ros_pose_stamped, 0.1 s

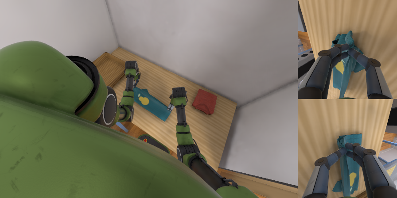R 432 56 83, -38 0 -93, -93 0 38, 0, tips 0 -10 145, 12 3 146, -12 3 147. L 453 437 83, -38 0 -93, 93 0 -38, 0, tips 0 11 145, 12 -4 147, -12 -4 146. Base. Camera 86 36 857, 38 25 -89, 55 -84 0
right_pose: {position: {x: 0.4324, y: 0.0559, z: 0.0833}, orientation: {x: 0.692, y: -0.696, z: -0.137, w: 0.135}}
right_gripper: {position: 0.0000}
right_thumb: {thumb_x: 0.0000, thumb_y: -0.0098, thumb_z: 0.1446}
right_index: {index_x: 0.0115, index_y: 0.0031, index_z: 0.1462}
right_middle: {middle_x: -0.0115, middle_y: 0.0032, middle_z: 0.1465}
left_pose: {position: {x: 0.4535, y: 0.4367, z: 0.0835}, orientation: {x: -0.696, y: -0.692, z: 0.136, w: 0.135}}
left_gripper: {position: 0.0000}
left_thumb: {thumb_x: 0.0000, thumb_y: 0.0107, thumb_z: 0.1447}
left_index: {index_x: 0.0115, index_y: -0.0043, index_z: 0.1465}
left_middle: {middle_x: -0.0115, middle_y: -0.0040, middle_z: 0.1461}
base: {forward: 0.0000, left: 0.0000, turn_left: 0.000}

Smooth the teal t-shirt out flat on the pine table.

right_pose: {position: {x: 0.4459, y: 0.0556, z: 0.0708}, orientation: {x: 0.690, y: -0.694, z: -0.146, w: 0.144}}
right_thumb: {thumb_x: 0.0000, thumb_y: 0.0125, thumb_z: 0.1327}
right_index: {index_x: 0.0115, index_y: -0.0141, index_z: 0.1369}
right_middle: {middle_x: -0.0115, middle_y: -0.0150, middle_z: 0.1370}
left_pose: {position: {x: 0.4661, y: 0.4369, z: 0.0705}, orientation: {x: -0.694, y: -0.690, z: 0.145, w: 0.146}}
left_thumb: {thumb_x: 0.0000, thumb_y: -0.0116, thumb_z: 0.1329}
left_index: {index_x: 0.0115, index_y: 0.0145, index_z: 0.1367}
left_middle: {middle_x: -0.0115, middle_y: 0.0126, middle_z: 0.1374}
base: {forward: 0.0001, left: 0.0000, turn_left: 0.000}
